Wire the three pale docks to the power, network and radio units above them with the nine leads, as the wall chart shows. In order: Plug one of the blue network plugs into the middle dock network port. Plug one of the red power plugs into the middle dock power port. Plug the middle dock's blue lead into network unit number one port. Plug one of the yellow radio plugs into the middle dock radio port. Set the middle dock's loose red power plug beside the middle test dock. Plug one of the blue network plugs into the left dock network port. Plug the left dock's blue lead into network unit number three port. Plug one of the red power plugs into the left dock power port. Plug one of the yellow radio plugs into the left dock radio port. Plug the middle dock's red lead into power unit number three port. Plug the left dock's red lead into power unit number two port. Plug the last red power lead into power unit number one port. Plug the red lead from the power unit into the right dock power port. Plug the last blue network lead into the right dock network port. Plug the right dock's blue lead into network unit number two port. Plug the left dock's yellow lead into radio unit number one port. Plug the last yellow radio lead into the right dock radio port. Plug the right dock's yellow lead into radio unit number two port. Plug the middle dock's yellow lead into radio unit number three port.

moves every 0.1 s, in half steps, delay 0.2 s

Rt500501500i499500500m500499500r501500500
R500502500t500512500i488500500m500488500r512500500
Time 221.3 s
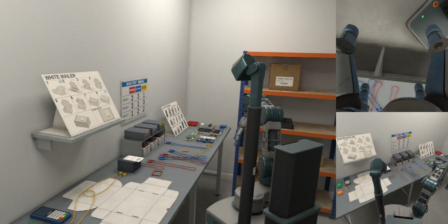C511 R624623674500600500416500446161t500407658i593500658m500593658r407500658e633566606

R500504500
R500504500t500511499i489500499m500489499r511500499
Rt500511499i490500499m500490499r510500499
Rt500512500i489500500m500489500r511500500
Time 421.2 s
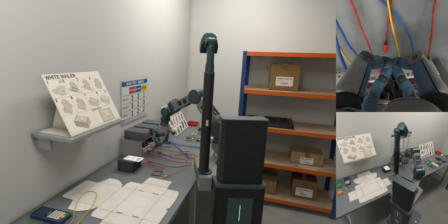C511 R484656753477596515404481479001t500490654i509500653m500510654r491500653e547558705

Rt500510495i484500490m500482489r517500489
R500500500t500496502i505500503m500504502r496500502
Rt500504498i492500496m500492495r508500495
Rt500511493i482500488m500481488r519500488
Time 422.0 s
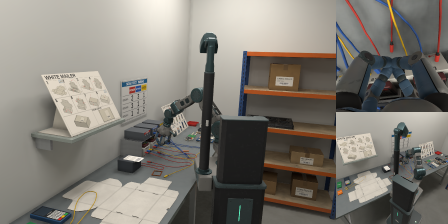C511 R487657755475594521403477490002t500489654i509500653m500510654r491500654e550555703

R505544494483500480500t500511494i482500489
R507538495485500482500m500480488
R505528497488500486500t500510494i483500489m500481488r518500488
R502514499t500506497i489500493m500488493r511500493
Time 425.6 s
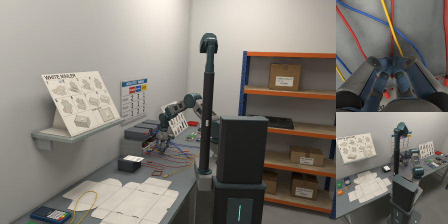C511 R489669753493600506400494493000t500492660i509500661m500508660r491500660e540565709

R502494499
hold
hold
hold
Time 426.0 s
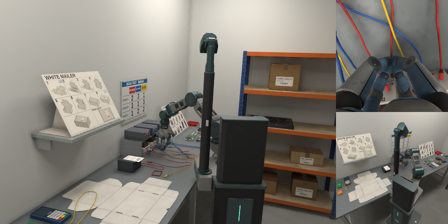C511 R490665753493600506400494493000t500492660i509500661m500507660r491500660e541563708

R495478496498494497500
R488454494497488495500
R481430491494482492500
R478416489493478490500
R473406490492474489500
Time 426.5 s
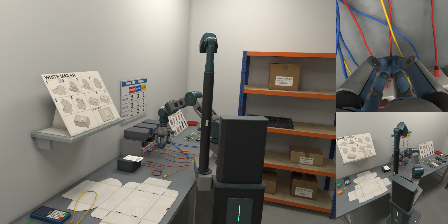C511 R489660752495600504401495488000t500492660i509500661m500507660r491500660e541562707

R472406488494474487500
R471426491495478489500
R472452495496484491500
R474488501497490495500
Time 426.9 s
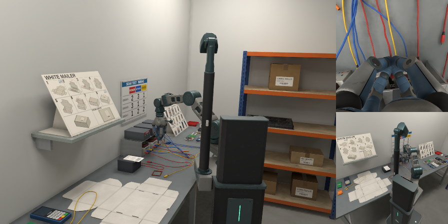C511 R484641750502600499404502471000t500492660i509500661m500507660r491500660e537561705

R476512505
R488516504
hold
hold
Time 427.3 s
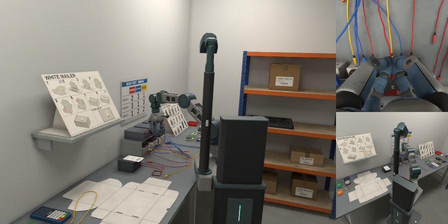C511 R478636749506600497407504463000t500492660i509500661m500507660r491500660e529566705

hold
hold
hold
hold
hold
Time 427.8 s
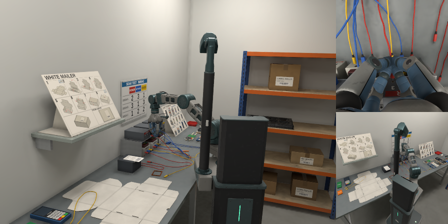C511 R478637750506600497407504463000t500492660i509500661m500507660r491500660e529567705

hold
R497502502
R492504503
R492504503
R492502503
R492500503
R494498502
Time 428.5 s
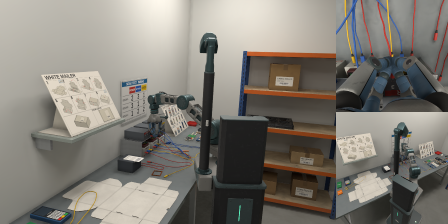C511 R476638750506600497407504463000t500492660i509500661m500507660r491500660e528568705

hold
R496498501
hold
hold
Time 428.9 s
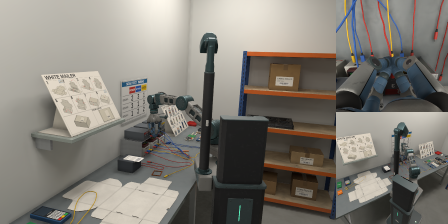C511 R476638750506600497407505464000t500492660i509500661m500507660r491500660e526569705

R494498502502498503500
R492496503503498505500e512500504
R489494505506500508500
R486494505505500511500
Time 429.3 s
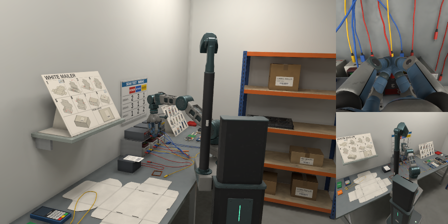C511 R476638750506600497407504463000t500492660i509500661m500507660r491500660e526569705

R482494505505500514500
R480492507505500514500
hold
hold
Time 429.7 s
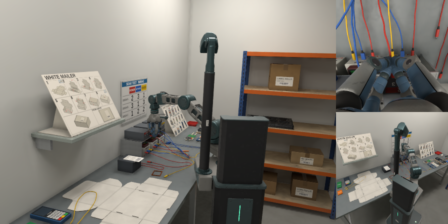C511 R475638751501600499407501464000t500492660i509500661m500507660r491500660e530568706

hold
hold
hold
R498496501
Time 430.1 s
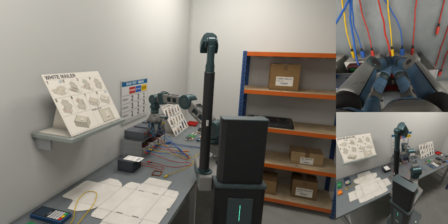C511 R474637751499600500407499464000t500492660i509500661m500507660r491500660e531568707

R506498498
R508498497
Rt500539468i448500448m500450450r550500451
R504498499501500502500t500537471i450500453m500452455r548500456
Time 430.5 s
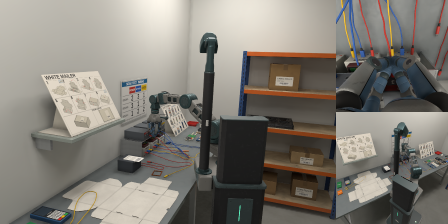C511 R474637751498600501407498463000t500492660i509500661m500507660r491500660e533566706

R506498501t500540467i447500446m500449448r551500449
Rt500543463i444500439m500446441r553500442
hold
Rt500541465i445500441m500447443r553500444
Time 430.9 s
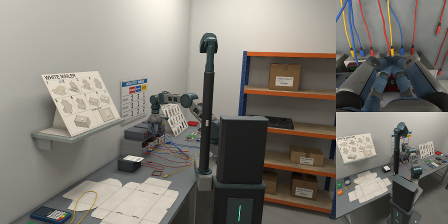C511 R475637751497600502407498463000t500492660i509500661m500507660r491500660e534565706

Rt500531475i455500459m500457460r543500461
Rt500508491i482500485m500485486r516500486
Rt500491498i506500496m500508497r493500497
R504496499t500489498i509500497m500511498r490500498
Rt500492500i507500499m500510500r491500500
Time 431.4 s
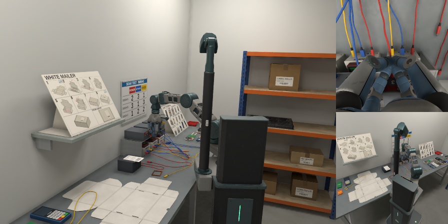C511 R475638751497600502407497463000t500491659i510500660m500508659r491500659e534565706

Rm500506501r495500501
hold
R502498499
R509486496
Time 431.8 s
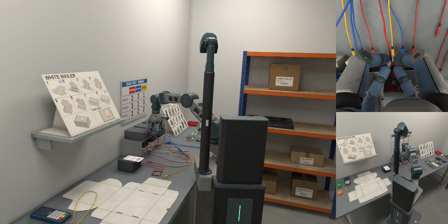C511 R475637751497600502407497463018t500482657i518500657m500518657r481500657e534565706

R516472488
R514472471501500502500
R507480451502498506500
R496492425504498509500
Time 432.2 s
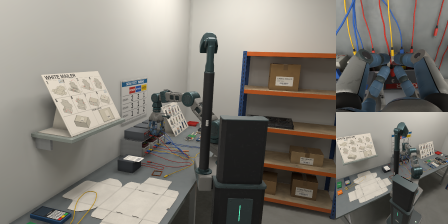C511 R477633749496600502407497463018t500481657i518500657m500519658r481500658e536563705

R490498406504498512500
R485504388505498514500
R486512383506498515500
R486538390507498520500
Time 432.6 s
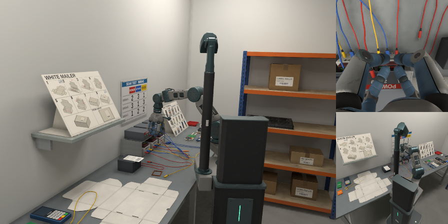C511 R476632732489599505408492462018t500481657i518500657m500519658r481500658e544553696

R489564408507498520500
R493582439505496518500
R499586467505496514500e497518495
R501574487503498510500
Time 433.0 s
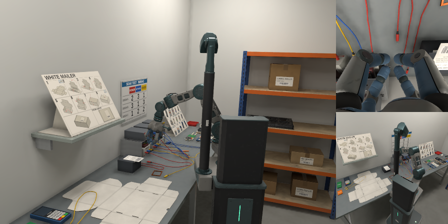C511 R473642711476596510410482460018t500481657i518500657m500519658r481500658e550547685

R501556494501498509500
R500530497
R500510500501500502500
hold
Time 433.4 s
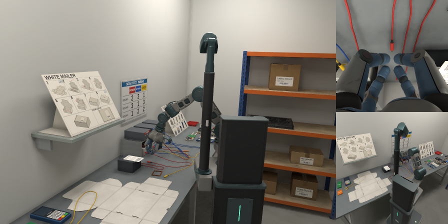C511 R472656708468594512413476458018t500481657i518500657m500519658r481500658e549551685

R500500500
R500504500499500498500
R504520499495500489500
R508538497491500477500
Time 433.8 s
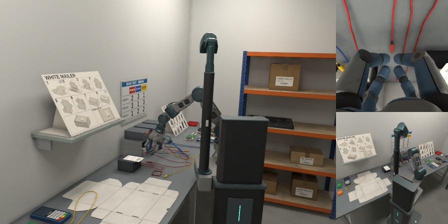C511 R472657708468594512413476458018t500481657i518500657m500519658r481500658e548551685

R508550497489500471500
R508552497489500471500
R508544497492500479500
R503532498495500489500
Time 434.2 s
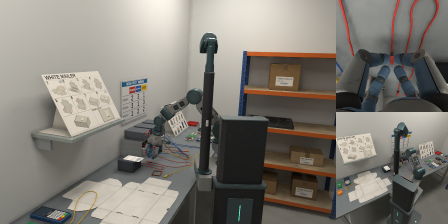C511 R474665707484599506410488459018t500481657i518500657m500519658r481500658e541555687

R502526499
R502522499
R500514500
hold
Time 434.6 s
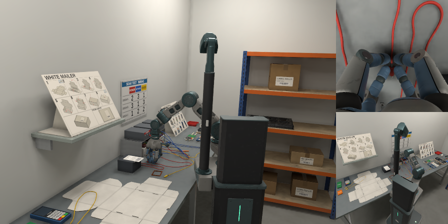C511 R475672707492600503409494459018t500481657i518500657m500519658r481500658e534561689

hold
R500500500
R500496500t500504501i496500501m500495500r505500500
Rt500504500i496500500
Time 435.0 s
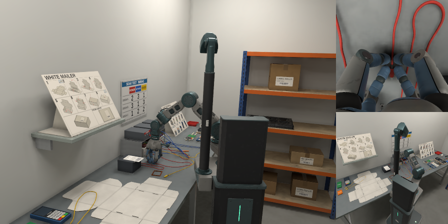C511 R475672707492600503409494459018t500482657i518500657m500519658r481500658e533561689

Rt500505500i495500500m500495500r505500500
Rt500506500i494500500m500495500r505500500
Rt500505500m500495500r505500500
Rt500506500i495500500m500494500r506500500
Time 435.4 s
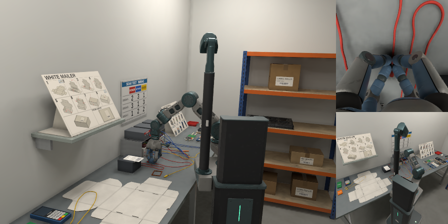C511 R475672707492600503409493459009t500487658i514500658m500514658r486500658e534561689

Rt500507499i493500499m500494499r506500499
Rt500508499i492500499m500492499r507500499
Rt500509498i491500498m500492498r508500498
Ri490500497m500491498r509500498
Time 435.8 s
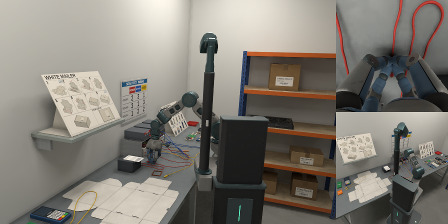C511 R475672707491600503409493459002t500490660i512500660m500511659r489500659e534561689

Rt500514493i482500491m500484492r516500492
Rt500529481i461500471m500462472r538500472
Rt500541467i447500448m500448449r552500449
Rt500543463i444500440m500446441r554500442
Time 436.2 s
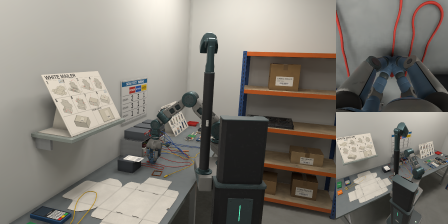C511 R475672707491600503409493459000t500491661i511500661m500509660r490500660e534560689

Rt500541467i447500446m500448447r552500447
R500498500t500541466i446500445m500448446r552500446
R502484499t500537471i451500454m500452455r548500455
R503472498t500532477i456500464m500458465r542500465
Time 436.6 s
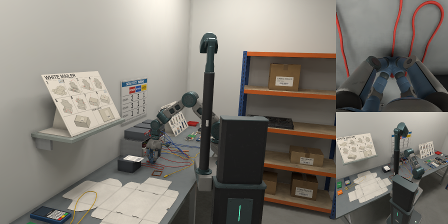C511 R475672707491600503409493459000t500492660i509500660m500508660r491500660e534561689

R504466499t500527483i463500473m500465474r536500474
R503470500t500525484i466500476m500468477r533500477
R502480499
Rt500525484
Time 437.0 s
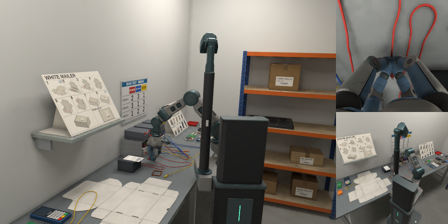C511 R476666706491600503409493459000t500492660i510500660m500508660r491500660e536558688

R500500500
hold
hold
R500498503502500499500
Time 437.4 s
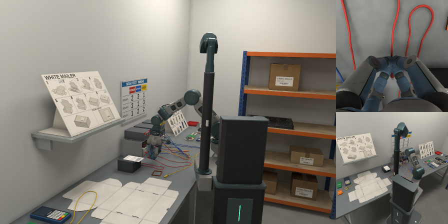C511 R476665706491600503409493459000t500492660i510500660m500508660r491500660e537557688

R501488519500500497500
R503474539499500496500
R505456560497502492500
R506440574496502491500
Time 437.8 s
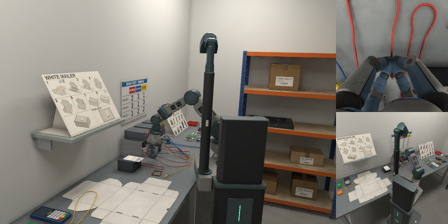C511 R476663709493600503409495459000t500492660i510500660m500508660r491500660e537557688

R504428578496502491500t500527482i463500473m500465474r535500474
R505422577496502491500t500531479i458500467m500460468r540500468
R505420573496502491500t500534475i454500461m500456462r544500462
R502424569497502490500t500537471i450500454m500452455r548500455
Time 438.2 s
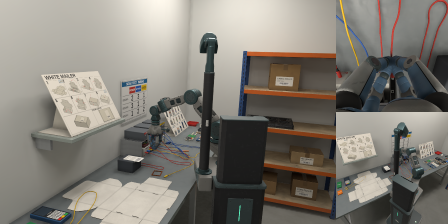C511 R477650724499600500408499461000t500492660i510500660m500508660r491500660e538557694

R497442561499502491500t500540468i447500448m500449449r551500449
R491464546498502494500t500542464i445500441m500447442r554500442
R485494530
R482516515t500542464
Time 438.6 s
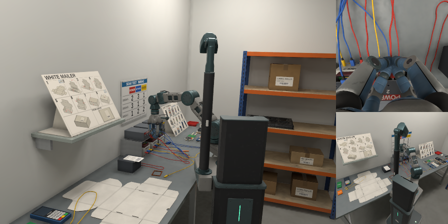C511 R477635738505600498408504462000t500492660i509500660m500508660r491500660e534560699

R486518505
hold
R500500500500500500500r554500442
hold
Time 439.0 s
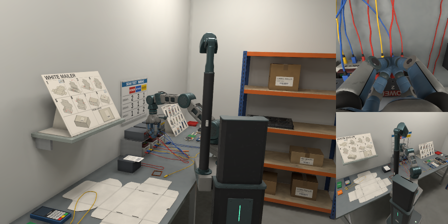C511 R475637741506600497407505462000t500492660i509500660m500508660r491500660e529565702

hold
hold
hold
hold
hold
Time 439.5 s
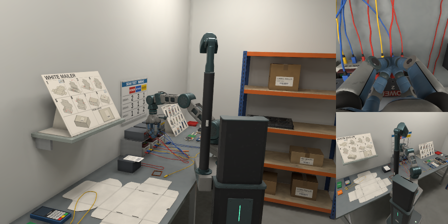C511 R475637741506600497408505462000t500492660i509500660m500508660r491500660e529565702

hold
R496502501500502500500
R493504500500504500500
R491504501
R493500505500502500500
R493498505
hold
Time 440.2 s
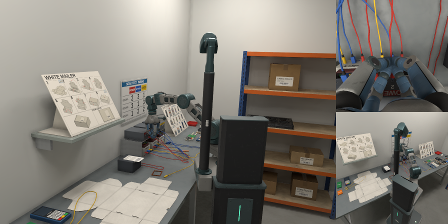C511 R473638741506600497407505464000t500492660i509500660m500508660r491500660e528566702

R494498502
R496498501
hold
hold
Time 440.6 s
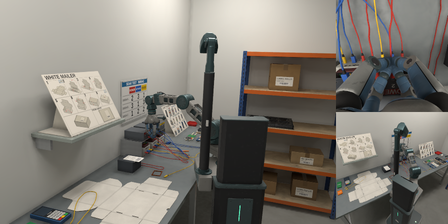C511 R473638742507600497407505464000t500492660i509500660m500508660r491500660e527567702

hold
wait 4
R494498502502500503500
R491498504505500507500
R488496504504500509500
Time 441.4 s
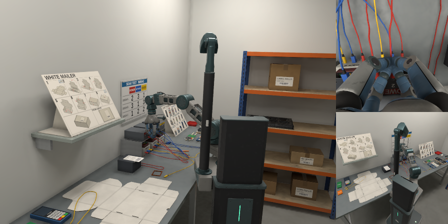C511 R473638742507600497407505464000t500492660i509500660m500508660r491500660e527567702

R485496503505498511500
R483494504506498513500
R481492504506500513500
R479494505504500509500
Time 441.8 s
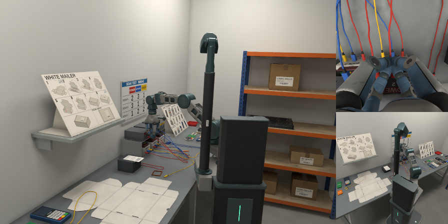C511 R472638742503600499406502465000t500492660i509500660m500508660r491500660e529565702

hold
hold
hold
hold
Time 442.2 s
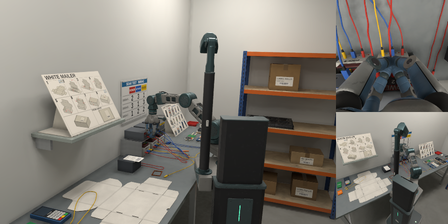C511 R471637743499600501406499465000t500492660i509500660m500508660r491500660e531564702

R497498500
R506498498
R508498497
hold
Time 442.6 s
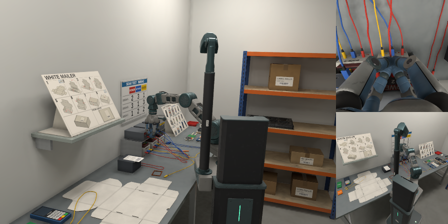C511 R471637743498600501406499465000t500492660i509500660m500508660r491500660e531564702

hold
R506498498
R507498500t500540466i446500442m500447443r553500443
Rt500531475i456500459m500458460r543500460
Rt500509491i483500486m500485486r516500486
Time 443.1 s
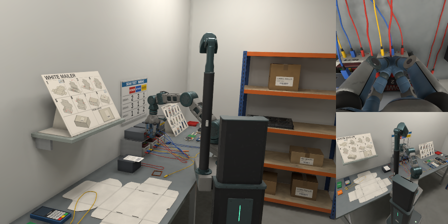C511 R471637742497600502407498464000t500492660i509500660m500508660r491500660e533562701

Rt500491498i506500497m500508497r493500497
Rt500489499i509500499m500510499r490500499
R502498499i507500499r491500500
R498500497t500496501r495500501
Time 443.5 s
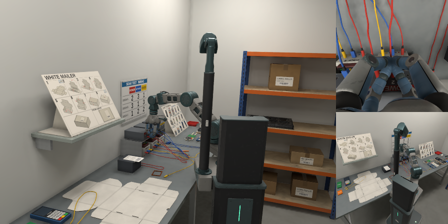C511 R472637742497600502407498464002t500490657i511500658m500510657r489500657e533562701

Ri502500500
R502496499
R509484496
R515472490
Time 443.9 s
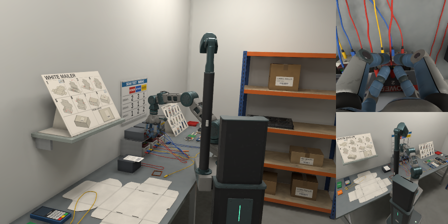C511 R472637742497600502407498464018t500481658i518500657m500518658r481500658e533562701

R515474472501500502500
R509482454501500504500
R501490428502498506500
R493496407502498506500
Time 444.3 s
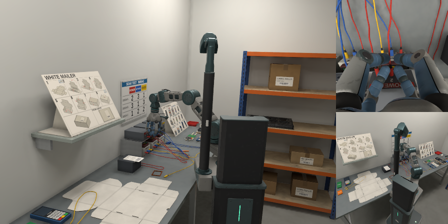C511 R474633739496600502407497464018t500481658i518500657m500518658r481500658e537558699

R483502392503498508500e525474453
R470502391504498509500
R441502417504498512500
R408502450504496512500
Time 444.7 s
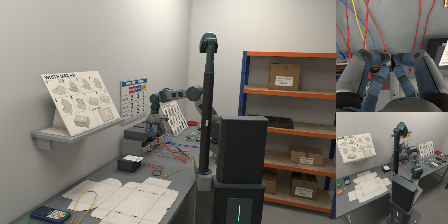C511 R472632721491600504407493463018t500481658i518500657m500518658r481500658e543551690

R388502491503496510500
R383502521504498509500
R383504536505498511500
R384512538504498512500
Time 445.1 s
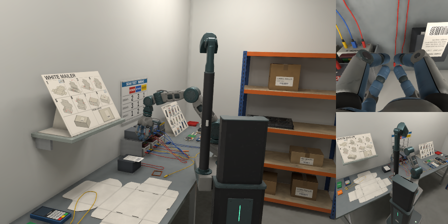C511 R455632709483598507409487461018t500481658i518500657m500518658r481500658e534554684

R399538534505498514500
R416566530506498513500
R446582521506498513500
R472586512505498511500
